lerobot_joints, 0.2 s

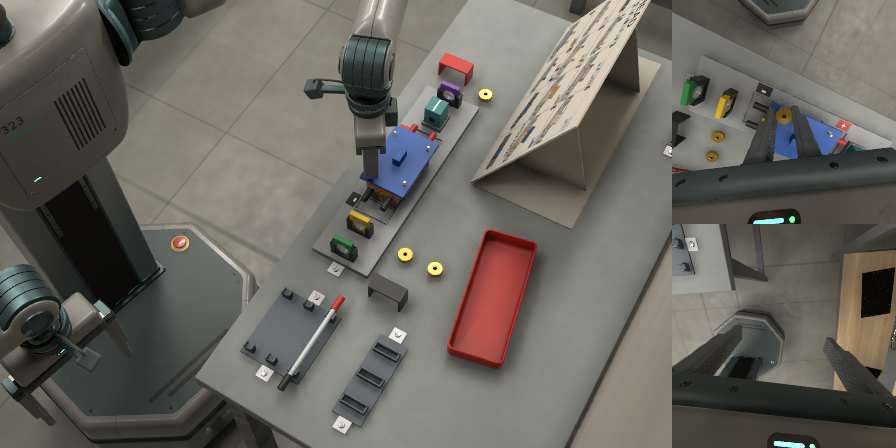R joints 97 50 -81 133 -77 97 -96, 436 -221 1024, 0 0 -100, 0 -100 0, 128. L joints 99 70 -97 129 93 -89 104, 448 363 953, 0 0 -100, -71 70 0, 24. Torso joints 677. Base. Camera 1054 -260 2198, -39 34 -86, 72 69 -5
{"right_j1.pos": 97.0, "right_j2.pos": 50.4, "right_j3.pos": -80.9, "right_j4.pos": 132.9, "right_j5.pos": -76.9, "right_j6.pos": 97.5, "right_j7.pos": -96.2, "right_grip.pos": 100, "left_j1.pos": 99.4, "left_j2.pos": 70.4, "left_j3.pos": -97.4, "left_j4.pos": 129.5, "left_j5.pos": 93.0, "left_j6.pos": -89.2, "left_j7.pos": 104.3, "left_grip.pos": 18, "t1.pos": 676.9, "forward.pos": 0.0, "left.pos": 0.0, "turn_left.pos": 0.0}

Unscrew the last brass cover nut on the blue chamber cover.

{"right_j1.pos": 97.1, "right_j2.pos": 50.3, "right_j3.pos": -80.9, "right_j4.pos": 132.9, "right_j5.pos": -76.7, "right_j6.pos": 97.5, "right_j7.pos": -96.2, "right_grip.pos": 100, "left_j1.pos": 100.6, "left_j2.pos": 70.7, "left_j3.pos": -98.7, "left_j4.pos": 129.5, "left_j5.pos": 93.2, "left_j6.pos": -88.5, "left_j7.pos": 140.5, "left_grip.pos": 10, "t1.pos": 676.0, "forward.pos": -0.1, "left.pos": 0.1, "turn_left.pos": 0.0}
